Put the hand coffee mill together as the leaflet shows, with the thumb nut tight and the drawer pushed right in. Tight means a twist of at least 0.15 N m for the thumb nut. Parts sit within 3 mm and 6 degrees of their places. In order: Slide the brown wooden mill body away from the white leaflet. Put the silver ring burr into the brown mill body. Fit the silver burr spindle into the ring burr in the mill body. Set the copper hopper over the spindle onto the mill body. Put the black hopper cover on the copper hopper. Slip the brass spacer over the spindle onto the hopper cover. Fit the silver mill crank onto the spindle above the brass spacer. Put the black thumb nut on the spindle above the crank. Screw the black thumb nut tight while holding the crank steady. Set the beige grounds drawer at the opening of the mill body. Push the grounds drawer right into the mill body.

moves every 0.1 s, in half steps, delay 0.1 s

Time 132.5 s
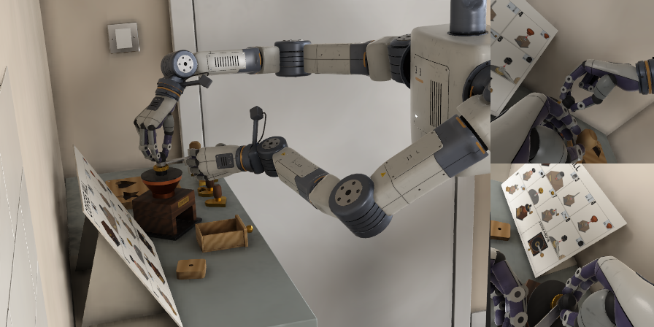C518 R440637700500600500434500425015t514531624i524562626m506561625r490543556l478542551e525595760 L463638704455518588589500546012t515467624i521440626m504440625r488439622l473437609e546638603

R500498500500556500500t506519494i498488496m500493497
R501498501500560500500t506516495i498490497m500494498
R501498499499540501500
Rt506518494i497489496m500493497
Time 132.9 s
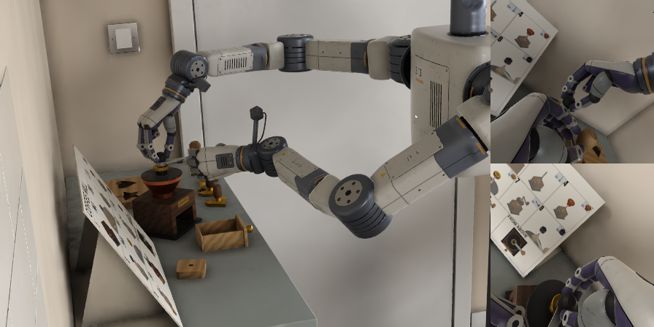C518 R440637700500600499412499453015t513531624i524562626m506561625r490543556l478542551e527592763 L463638704455517588589500546012t515467624i521440626m504440625r488439622l473437609e546638603

R500498500500504500500t506520493i497487495m500492496
R500498500t507522492i497486495m500491496 Lt500499500i500500499
Rt507523492
R501498499500502500500
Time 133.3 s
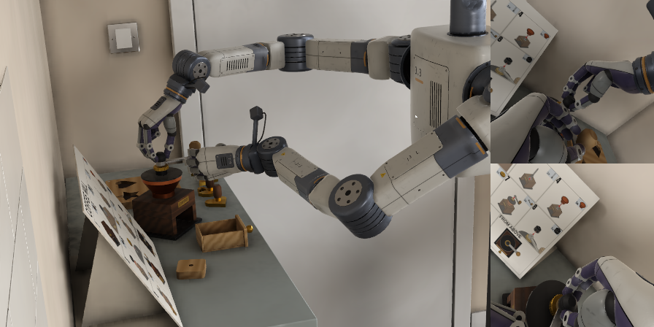C518 R440637700500600499411499455015t513531624i524561626m506561625r490543556l478542551e527592763 L463638704455518588589500546012t515467624i521440625m504440625r488439622l473437609e546638603

R501500499501518499500t508523492
R500500500501538499500 Lt499500500
R500498500500554500500
R501498499500560500500
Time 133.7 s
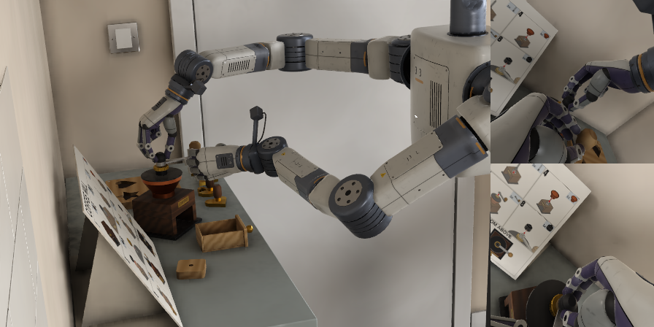C518 R440637700500600500403500476015t513531624i524561626m506561625r490543556l478542551e526592762 L463638704455518588589500546012t515466624i521440625m504440625r488439622l473437609e546638603

R501498499500542500500
hold
Lt501500500i500500501
R500498500
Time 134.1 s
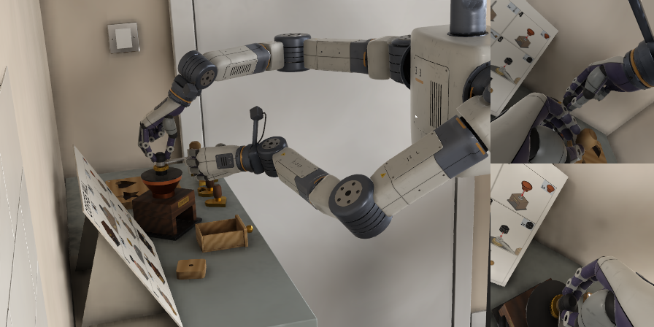C518 R440637700500600499400500494015t512531624i524561626m506562625r490543556l478542551e525592760 L463638704455518588589500546012t514467624i521439625m504440625r488439622l473437609e546638603

R500498500500504500500
R501498499500518500500t510523492m499490496 Li500501500
R501498499501536499500
R500498497501554499500e476488471
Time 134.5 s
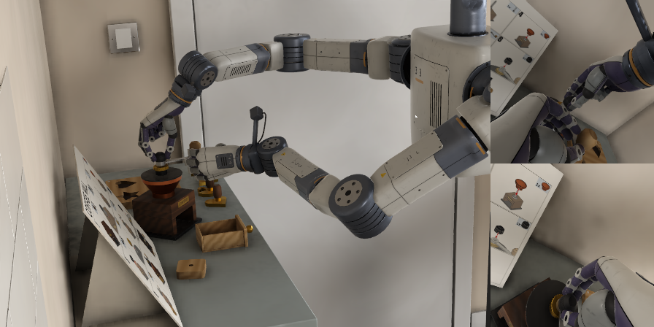C518 R441637700500600500400500506015t512531624i524561626m506562625r490543556l478542551e524592759 L463638704455518588589500546012t515467624i521439626m504440625r488439622l473437609e546638603

R500498497500562500500
R500498497501544501500t512523492 Li500501499
Lt501500499
R500498500500506500500
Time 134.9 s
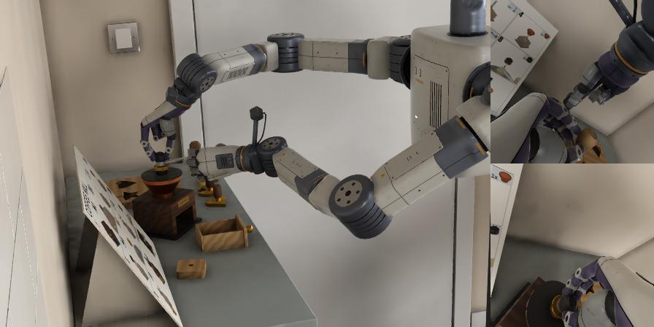C518 R440637699499600500406499534015t510531624i524561625m505562625r490543556l478542551e520590754 L463638704455517588589500546012t515467624i521439625m504440625r488439622l473437609e546638603

Lt502500500
Rt514523492m500489495 Lt501501500i500501500r500503500l500502500
R501500499t512518494i498490496m500491496 Lt501497499i500503499m500501499r500506500l500505500
R501500499501498499500t505507499i499496499m500496499 Lt501494498m500502499l500505500
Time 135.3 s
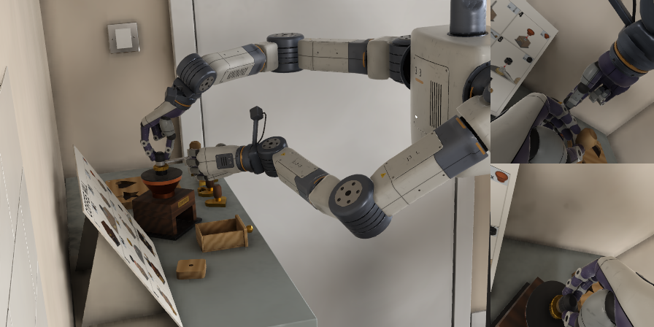C518 R440637700499600500406499535015t511531624i524561625m506562625r490543556l478542551e520590754 L463638704455518588589500546013t515467624i521439625m504440625r487442622l472439609e546638603

R501500499501492499500t500499500i500501500m500501500 Lt501494499
R500498500500482500500t500497500i500503500m500503500
R500498500500468500500t501495500i500505500m500505500
R501500501499440499500t503495500i500506500m500505500r500500503l500499501 Li500502500r500495500l500497500
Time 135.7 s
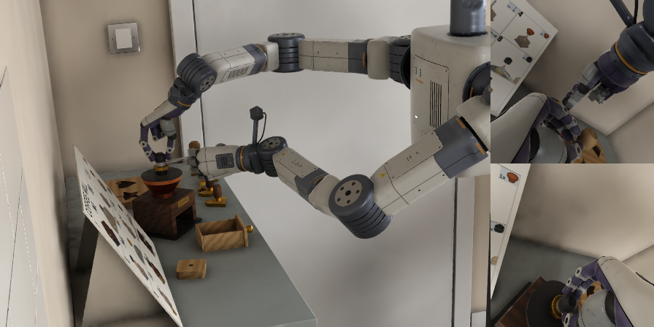C518 R440637699500600500403500522022t510528624i524564626m506565626r490543556l478542551e521591756 L463638704455517588589500546005t515462623i521442624m504442624r488445622l472443609e546638603

R501502501499412499500t504497500m500503500r500500504l501498505 Lt500505502i500498501m500498501r500494500l500494500
R500502503500404500500t503499500i500502500r500496505l500498504 Ll500495500
R499500501499408501500r500498506l501498504e519504521
R499500501499412501500t501501501r500500503l500499504
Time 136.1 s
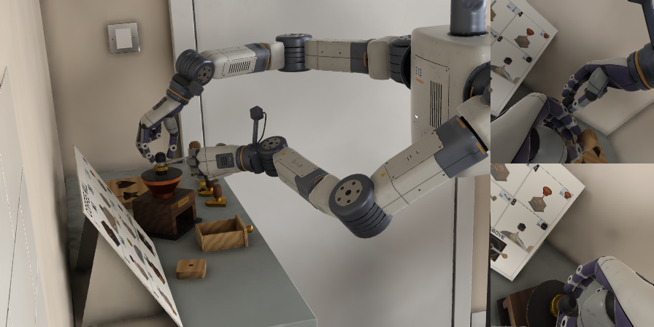C518 R441637700500600501408501460028t514525624i524568626m506568626r490540562l478539555e526592762 L463638705455518588589500546011t515466625i521440625m504440625r488439622l472437609e546638603

R499500501499412501500r500501503l501500504
R500502500500412500500t501501500r500500502
R500502500499420499500r500499502
R500500500497434500500
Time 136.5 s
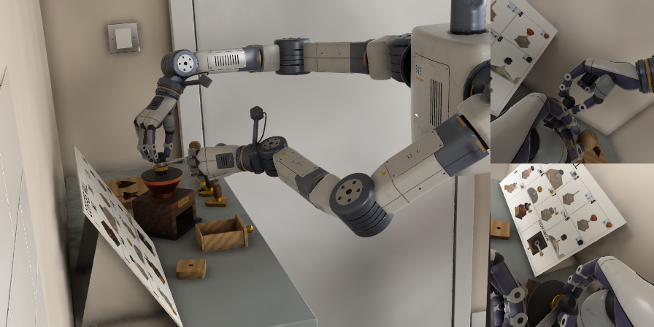C518 R440637700500600500448500415027t515526624i524568626m506568626r490541565l479539559e523595758 L463638705455518588589500546012t515467625i521440625m504440625r488439622l472437609e546637603

R500500500499462501500
R500498500501486501500r500500501
hold
hold
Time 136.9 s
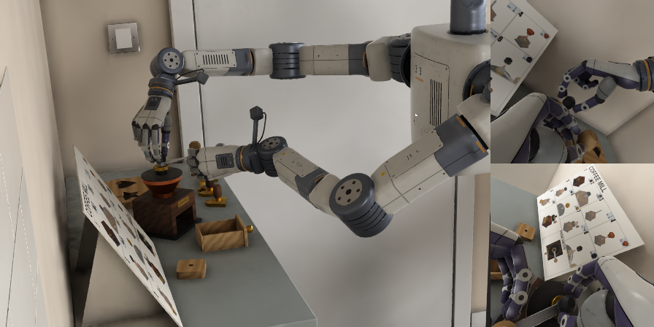C518 R440636700500600500464500407027t515526624i524568626m506568626r490540566l479539559e521596755 L463638704455517588589500546012t515467625i521440625m504440625r488439622l472437609e546637603

R500502500
Rt500501500i500498500m501498500
R500500500500502500500t500505500i500494500m501494500
R501500501500506500500
R500500500500510500500t500505500i500494500m500494500
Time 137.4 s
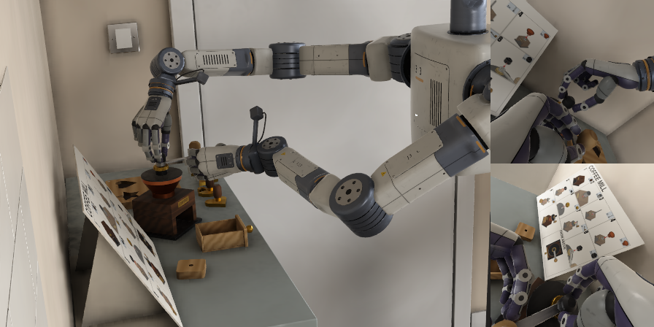C518 R440637700500600500462500408020t515529624i524564626m507564626r490540566l479539559e521596755 L463638704455517588589500546012t515467625i521440625m504440625r488439622l472437609e546637603

R500500500500512500500t500501499i499498499m500498499
R500500500500528500500t501510497i499495498m499495497r500500498l500500499
R500500500500548500500t503519494i498492497m499491496r500500497l500500497e521486529
R500500500500560500500t504524492i499491497m499489495
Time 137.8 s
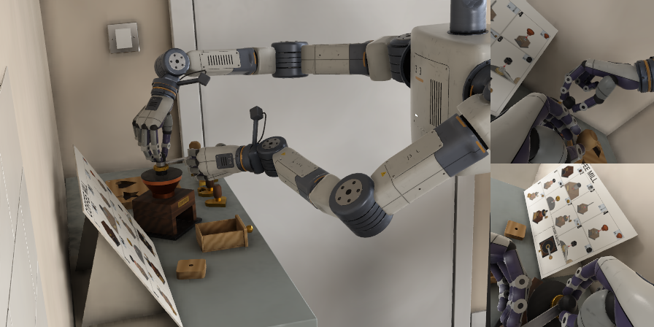C518 R440637700500600500444500417017t513530624i524561625m506563625r490540565l479539558e524595759 L463638704455518588589500546012t515467625i521440625m504440625r488439622l472437609e546638603

R500498500500564500500t505522493r500500497
R500498500500564500500i498491497r500500497l501501498
R500498500499564501500t508521493l501501498 Lt500500499
R499498499499548501500t510521493m500488496r500500497l501501498
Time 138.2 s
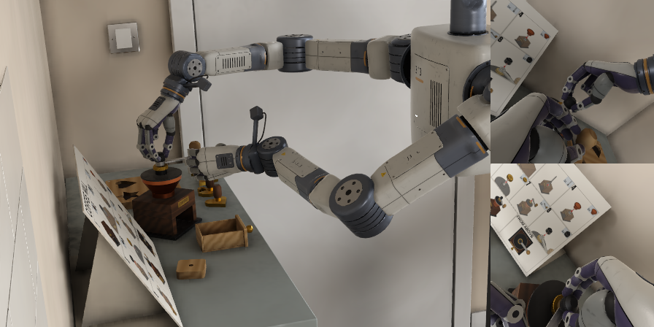C518 R440637700500600500413500450015t508531623i524559624m506563625r490540561l479540555e527592762 L463638704455517588589500546012t515467625i521440625m504440625r488439622l472437609e546638603

Rt513521493m499488495l500500498
Rt515522493r500500497l500500498
hold
Rt516522493m500488495r500501498l500501498
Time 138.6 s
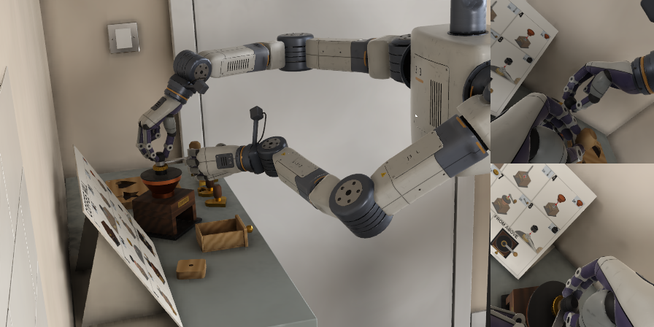C518 R440637700499600500409499458015t507531623i524559624m505563625r491540558l479540553e527592762 L463638704455517587589500546012t515467624i521439625m504440625r488439622l472437609e546638603

R501498499500498500500t516521493i498493498m500489495 L509494486t500499501e493492477
R501498499500492500500t515519494m500490496 L523484460e488486443
R501498499501482499500r499501499l500501499 L534474434e494488416
R501498499501474499500t511518494m500492497 L542472415i500502500e514510409
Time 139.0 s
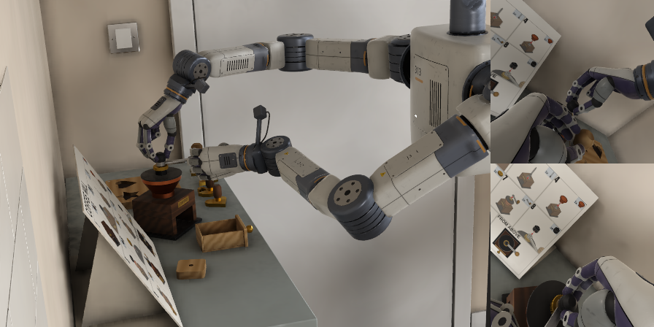C518 R440637700500600500412500452016t516530624i524562626m506560624r490541557l478542551e527592762 L467636697455518587589500546012t515466625i521439626m504440625r488439622l472437609e545636592

R503498497500468500500t506518494m500495498r499501499 L544472408e528524409
R501498499500466500500t501518494i498488496m500497498r500501499 L544474403e531518404
R500498500500468500500t498514495i498489496m500499499 L542478404e530504402
R500498500500468500500t498512497i499491497m500500499 L541482403i500499500e542510410
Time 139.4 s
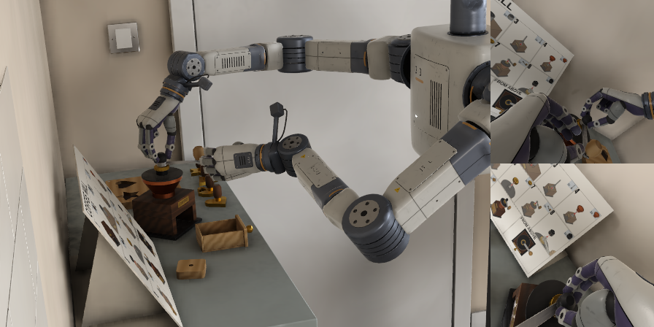C518 R440637699500600500426500433016t520531624i524564626m506559624r490542556l478542551e526593761 L476630677455518587589500546011t515466625i521440626m504440625r488439622l472437609e551639573

R501500499500466500500t499511497m500499500r500501500 L541482403e552514414
R501498499500466500500 L541482400e555504412
R501498499500466500500 L540482401e552488409
R501498499500466500500 L540484401e555480406
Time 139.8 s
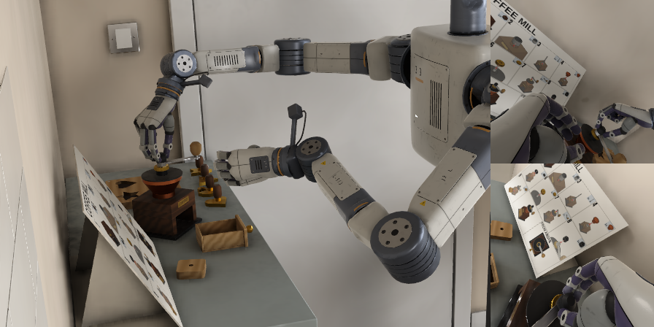C518 R441637699500600500444499417016t517530624i524563625m506561625r490543556l478542551e524594759 L484627657455518587589500546011t515466625i521439626m504440625r488439622l472437609e562640554

R500498500500468500500 L541484403e561474409
R500498500501468499500 L541484403e566468412
R501498499501470499500t500511497 L541484403e573460414
R501500499500474500500 L541484403e579456417
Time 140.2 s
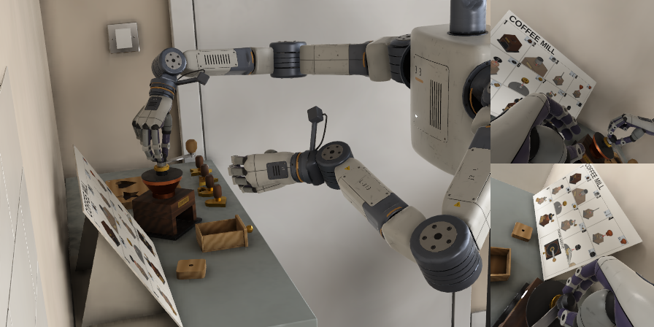C518 R441637699500600500465500406016t517530624i524563625m506561625r490543556l478542551e521595754 L493624636455518587589500546011t515466625i521439626m504440625r488439622l472437609e576633535

R501500501500480500500 L538484414e577456430
R501498501500484500500 L531488428e569460445
R500498500 L520490454e547470465
L508496479
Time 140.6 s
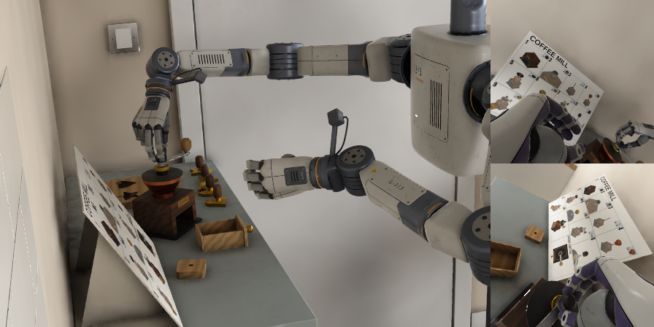C518 R441637699500600500476500403016t515530624i524563625m506561625r490543556l478542551e519595752 L500621621455518587589500546011t515466625i521439626m504440625r488439622l472437609e589625524

hold
hold
hold
hold
R506498497500494500500
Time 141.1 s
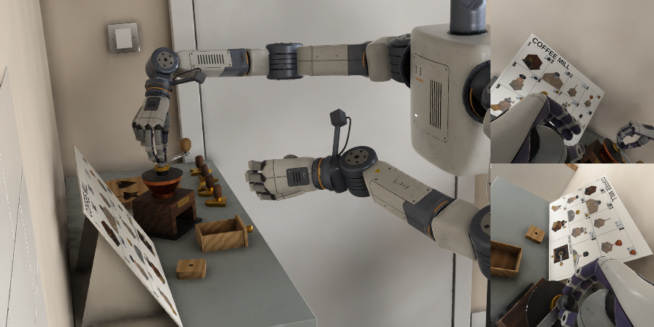C518 R441637699500600500476500403016t515530624i524563625m506561625r490543556l478542551e519595752 L500621621455518588589500546011t515466625i521439626m504440625r488439622l472437609e590624523

R509498495500486500500
R512498495500482500500t501512497
R513498493501482499500
R513500493501486499500
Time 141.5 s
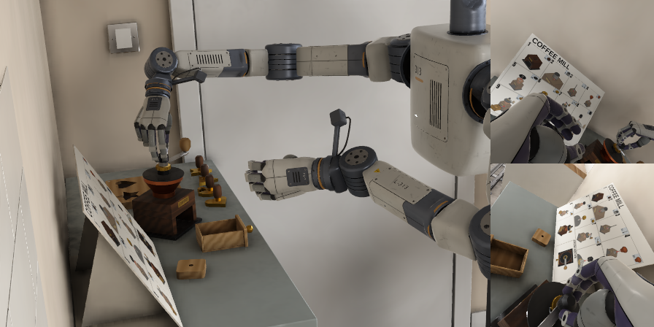C518 R443636698500600500487500401016t515531624i524563625m506561625r490543556l478542551e518596751 L500621621455518588589500546011t515466625i521439626m504440625r488439622l472437609e590624523

R509500495500490500500t502513496m501497498
R506500497500494500500
Rt502515495i498491497m500496498
Rt502516495i498490497m500495498
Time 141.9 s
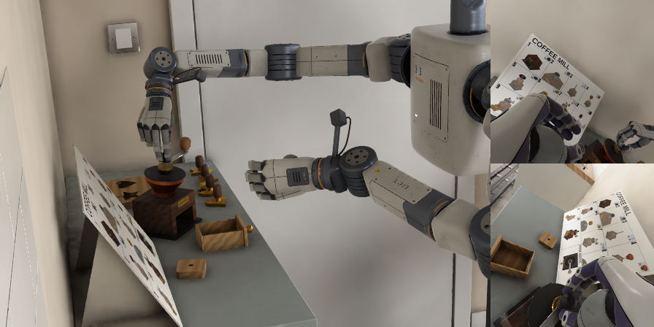C518 R444636698500600500492500400016t514531624i524563625m506561625r490543556l478542551e518596750 L500621621455518588589500546011t515466625i521439626m504440625r488439622l472437609e590624523

hold
Rt502512497i498492498m500496499
Rt501504499i499497499m500499500
R501498499t500499500i500501500m500501500
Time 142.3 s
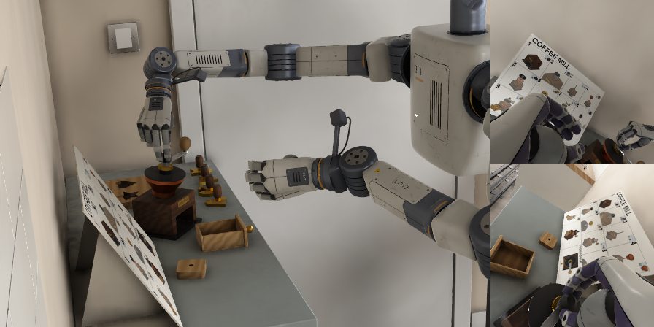C518 R444636698500600500492500400017t514531624i524563626m506561625r490543556l478542551e518596750 L500621621455518588589500546011t515466625i521439626m504440625r488439622l472437609e590624523

Rt500497500i500503500m500503500
R500498500t500496500i500505500m500505500
Rt501492500i500508500m500510500r500498504l500498504
Rt501492500r500499503l500499503
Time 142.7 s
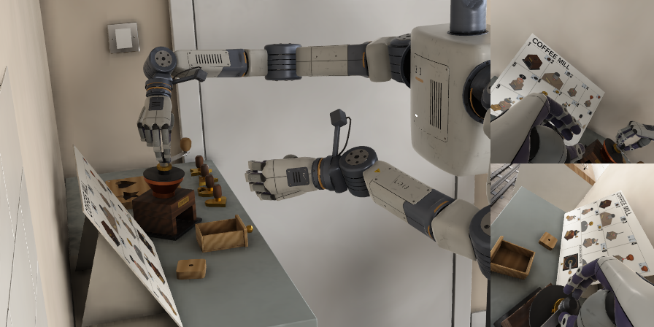C518 R444636698500600500492500400028t514525624i524568626m506567625r490543557l478542551e518596750 L500621621455518588589500546011t515466625i521439626m504440625r488439622l472437609e590624523

Rt501495500r500498507l501498506
Rt500499500r500499504l500500503
Rr500500504l500500503
Rt500501500r500500502l500500502
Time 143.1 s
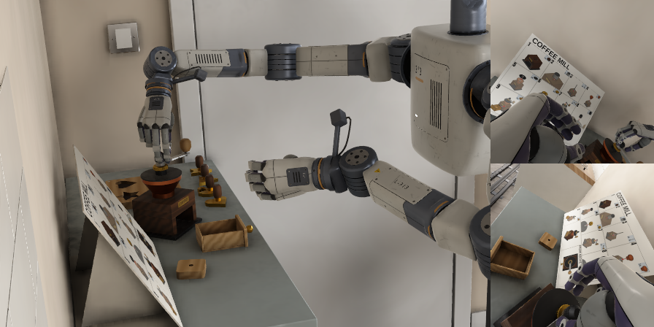C518 R444636698500600500492500400037t515520624i524572626m506573625r490541563l478540557e518596750 L500621621455518588589500546011t515466625i521439626m504440625r488439622l472437609e590624523

R484502509t500512500i500487500m500489500r500499503l501499503
R455504525500498500500
R449506528t500512500i500491499m500488500 L500502500
R472504514500500500500t500499500m499500500
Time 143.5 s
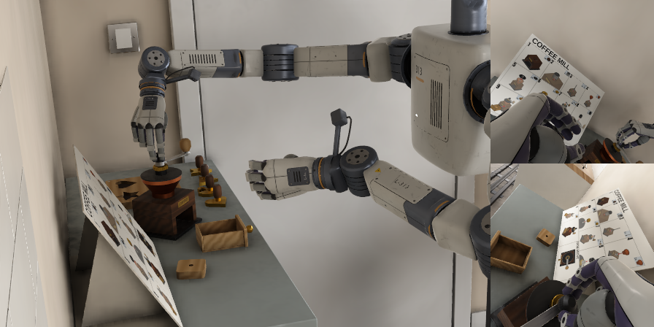C518 R437636701500600499493499400018t515529625i524562626m506563625r490540566l479539559e514595743 L500621621455518588589500546011t515466625i521439626m504440625r488439622l472437609e590624523

Rt500505498i499495498m500500499r500500499l500500499
Rt501512496i498491498m500497498r500500497l500500497
Rt501514496m500494498
Rt501510497i498492498m500496498r500500497l501500497
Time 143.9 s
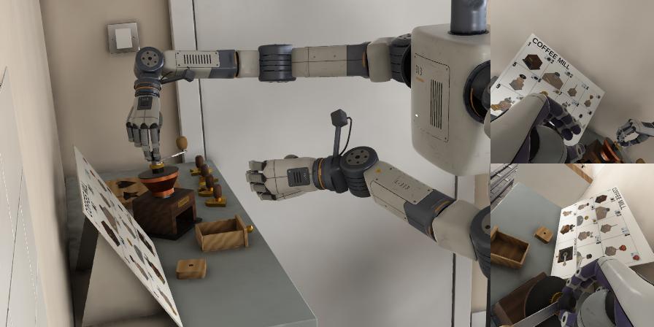C518 R437637702500600500492500400017t515530624i524562626m506562625r490540563l479539557e514595742 L500621621455517588589500546011t515466625i521439626m504440625r488439622l472437609e590625523

R500502497500498500500t501512496m500496498r500500497l501501498
R504502496500494500500t501514496i498491497m500496498l501501498
R510502493500488500500t502515495i498490497m500495498r500500497l500500498
R513500491500484500500l500500498
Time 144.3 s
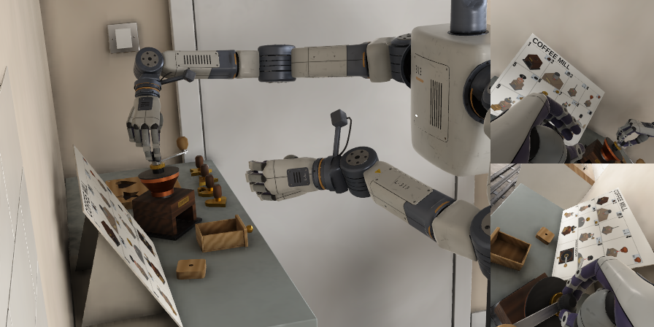C518 R438637701500600499497499400017t515530624i524562626m506562624r490540560l479540554e513595742 L500621621455517588589500546011t515466625i521439626m504440625r488439622l472437609e590625523

R513500488500484500500r500501497l500500498
R510500491500488500500l500501498
R507498493
R503498497500498500500r499501499l500501499
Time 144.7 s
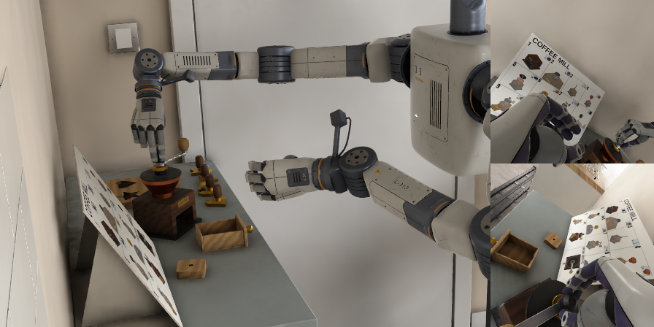C518 R440637699500600499505499400016t515531624i524562626m506562624r491541557l479541552e513595742 L500621621455518588589500546011t515466625i521439626m504440625r488439622l472437609e590625523

hold
hold
Rr500501499l500501499
R503498497500496500500
R504498496500490500500
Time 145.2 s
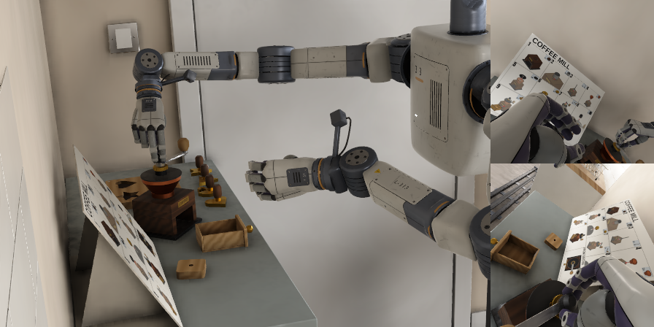C518 R440637699500600500506500400016t515531624i524562626m506562624r490542556l478542551e513595741 L500621621455518588589500546011t515466625i521439626m504440625r488439622l472437609e590625523

R507498490500484500500
R510498488500478500500e491492481
R513498485500474500500e488488478
R513498485500470500500
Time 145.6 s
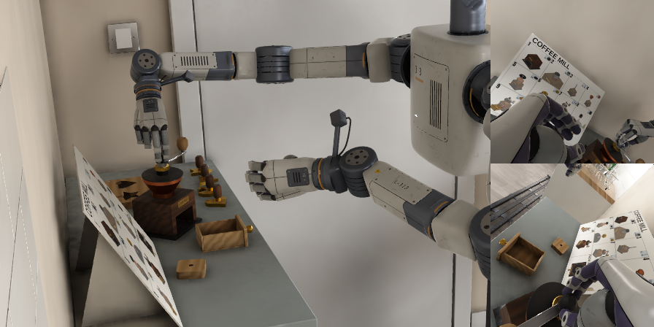C518 R442637697500600500521500402016t515531623i524562626m506562624r490542556l478542551e511594738 L500621621455518588589500546011t515466625i521439626m504440625r488439622l472437609e590625523

R512500486500472500500
R512502486501476499500
R509502489501482499500
R507502490499486499500
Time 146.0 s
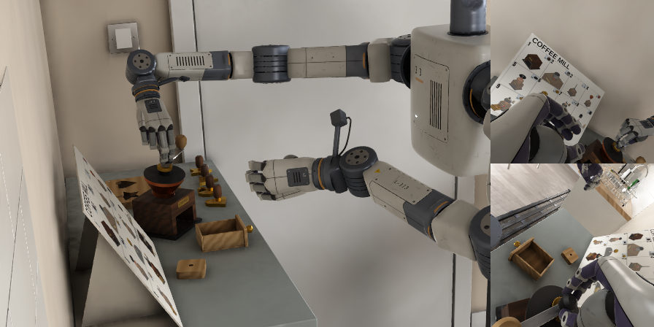C518 R444637695499600500537501407016t516531623i524562626m506562624r490542556l478542551e510593733 L500621621455518588589500546011t515466625i521439626m504440625r488439622l472437609e590625523

R506502495499492499500
hold
Rt500514497r500501500
hold
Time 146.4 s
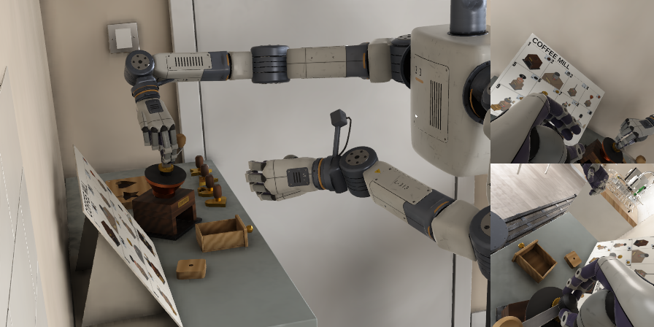C518 R444637695500600500540500409016t516531623i524562626m506562624r490542556l478542551e509593732 L500621621455518588589500546011t515466625i521439626m504440625r488439622l472437609e590625523

hold
hold
hold
R499502499
R497502500500504500500
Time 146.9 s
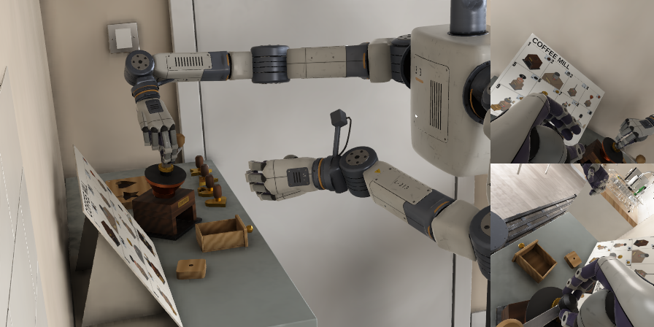C518 R445636695500600500540500409016t515531624i524562626m506563625r490543556l478542551e509593732 L500621621455518588589500546011t515466625i521439626m504440625r488439622l472437609e590625523

R494502505500508500500
R490502509499512499500t500511497i499491497m500495498
R487502512499516499500t501508498i499492497m500496498
R485502514499518499500
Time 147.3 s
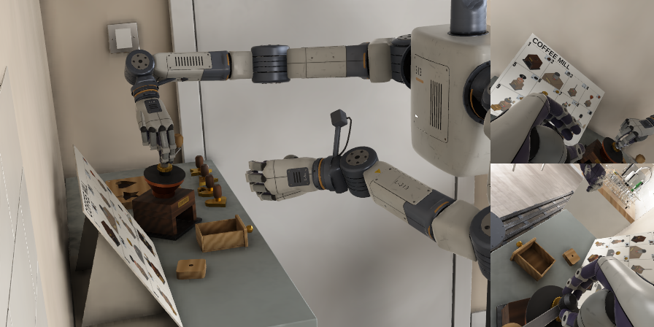C518 R443637696500600500534500406016t514531624i524561626m506563625r490543556l478542551e509593732 L500621621455518588589500546011t515466625i521439626m504440625r488439622l472437609e590625523

R485502514500518500500
R488498511499516501500t502511497i499494498m500497499
R493496507499510501500
R496498504500506500500
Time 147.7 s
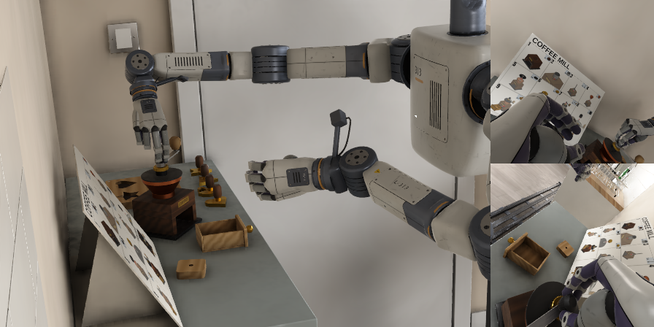C518 R440637698500600500523500403017t514530624i524560625m506562624r490543556l478542551e510593734 L500621621455518588589500546011t515466625i521439626m504440625r488439622l472437609e590625523

Ri498494498
R499498501
hold
Rt503512497i499493498m500496499
